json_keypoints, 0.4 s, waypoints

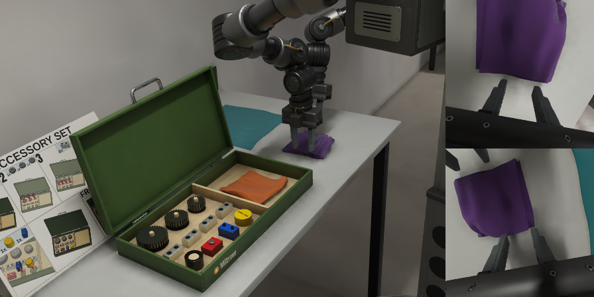R 465 -61 54, -9 25 -96, 97 26 -2, 38. L 373 66 42, -3 -1 -100, -96 -27 3, 43. Base. Camera -640 1110 795, 72 -53 -46, -62 -78 -9
{"right": {"points": [475.0, -91.6, 169.7, 436.5, -68.7, 54.6, 492.7, -53.7, 53.5]}, "left": {"points": [377.0, 67.4, 161.7, 342.9, 58.1, 42.7, 404.0, 74.9, 40.8]}, "base": [0.0, 0.0, 0.000]}

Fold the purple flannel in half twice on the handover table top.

{"right": {"points": [480.6, -69.3, 169.7, 439.2, -53.1, 53.8, 500.3, -37.5, 51.3]}, "left": {"points": [417.6, 68.8, 166.8, 381.6, 59.3, 48.0, 445.5, 77.0, 45.8]}}
